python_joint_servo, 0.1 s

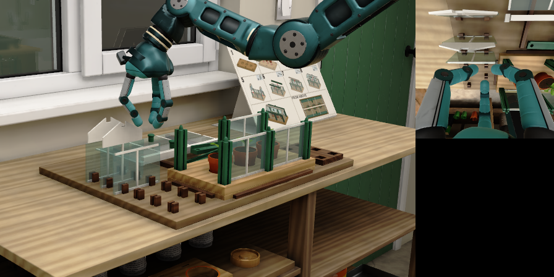R joints 28 44 65 29 -80 137, 607 -219 1064, 0 2 -100, -95 -30 -1, 28, tips 0 -22 152, 19 11 153, -20 11 153. Torso joints 832. Base. Camera 466 1136 1380, 1 -97 -25, -100 -2 3
arm.servo_j([0.490, 0.761, 1.134, 0.501, -1.391, 2.391])
arm.gripper.move(0.028)
arm.move_thumb(0.000, -0.022, 0.152)
arm.move_index(0.019, 0.011, 0.153)
arm.move_middle(-0.020, 0.011, 0.153)
torso.move(0.832)
base.move(0.000, 0.000, 0.000)

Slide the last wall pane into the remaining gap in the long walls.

arm.servo_j([0.435, 0.779, 1.014, 0.476, -1.270, 2.384])
arm.move_thumb(0.000, -0.023, 0.153)
arm.move_index(0.020, 0.011, 0.153)
arm.move_middle(-0.019, 0.012, 0.153)
